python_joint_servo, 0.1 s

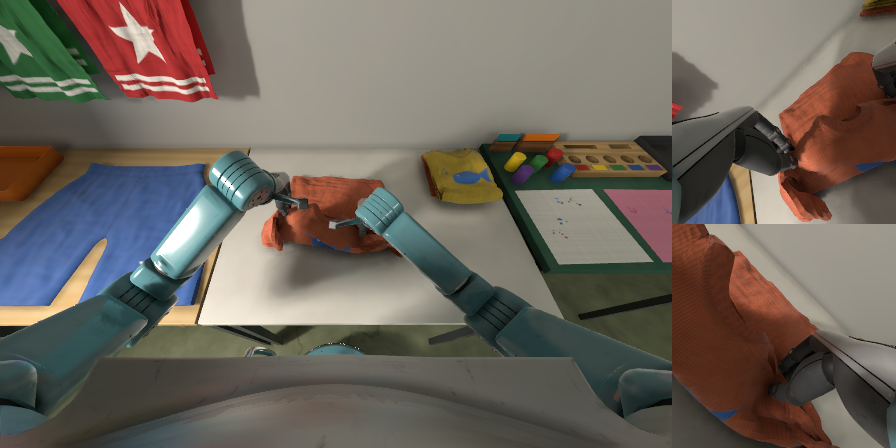R joints 31 12 -46 103 0 -91 52, 471 -75 802, -10 1 -100, 99 -11 -10, 9, tips 16 32 125, 21 56 126, 4 57 126. L joints 36 21 -39 119 12 -101 45, 473 126 897, -4 0 -100, -100 0 4, 0, tips 16 -38 125, 22 -51 125, 4 -48 126. Torso joints 304. Base. Head 0 57. Camera 139 0 1346, 54 0 -84, 0 -100 0
right.servo_j([0.539, 0.207, -0.798, 1.793, 0.007, -1.594, 0.906])
right.gripper.move(0.009)
right.move_thumb(0.016, 0.032, 0.125)
right.move_index(0.021, 0.056, 0.126)
right.move_middle(0.004, 0.057, 0.126)
left.servo_j([0.627, 0.367, -0.686, 2.085, 0.208, -1.760, 0.781])
left.gripper.move(0.000)
left.move_thumb(0.016, -0.038, 0.125)
left.move_index(0.022, -0.051, 0.125)
left.move_middle(0.004, -0.048, 0.126)
torso.move(0.304)
base.move(0.000, 0.000, 0.000)
head.move(0.000, 1.000)

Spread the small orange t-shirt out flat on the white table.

right.servo_j([0.534, 0.209, -0.800, 1.798, 0.005, -1.595, 0.908])
right.gripper.move(0.000)
right.move_thumb(0.015, 0.037, 0.125)
right.move_index(0.021, 0.049, 0.126)
right.move_middle(0.004, 0.051, 0.126)
left.move_thumb(0.020, -0.075, 0.107)
left.move_index(0.019, -0.029, 0.114)
left.move_middle(0.005, -0.036, 0.118)
head.move(-0.003, 1.000)
